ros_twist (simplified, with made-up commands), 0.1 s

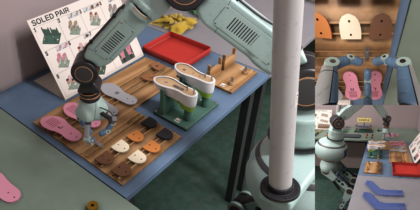R 438 302 33, 0 0 -100, 49 87 0, 25, tips 0 -20 133, 18 11 133, -18 10 133. Base. Camera -300 861 849, 52 -60 -61, -75 -66 1

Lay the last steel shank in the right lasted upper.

twist: {linear: {x: 0.003, y: -0.010, z: -0.073}, angular: {x: 0.00, y: 0.00, z: 0.00}}
gripper: {position: 0.025}
thumb: {thumb_x: 0.000, thumb_y: 0.000, thumb_z: 0.000}
index: {index_x: 0.000, index_y: 0.000, index_z: 0.000}
middle: {middle_x: 0.000, middle_y: 0.000, middle_z: 0.000}
cmd_vel: {linear: {x: 0.000, y: 0.000}, angular: {z: 0.00}}
